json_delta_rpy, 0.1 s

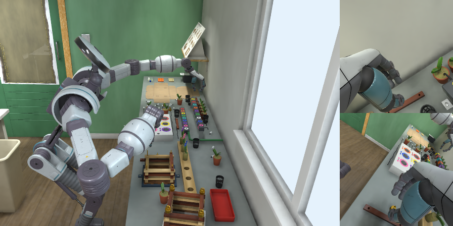R 481 -174 134, 0 -1 -100, 2 100 -1, 34, tips 21 31 153, 34 85 154, 9 85 154. L 868 701 132, 0 -1 -100, -100 5 0, 27, tips 21 -34 153, 34 -81 155, 9 -81 155. Base. Camera 507 -1596 976, 5 91 -42, 100 -4 3

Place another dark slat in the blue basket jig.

{"right": {"position": {"x": -0.2, "y": 0.4, "z": -0.3}, "rotation": {"roll": 0.1, "pitch": 0.2, "yaw": 0.3}}, "left": {"position": {"x": 0.3, "y": 1.2, "z": 0.0}}}
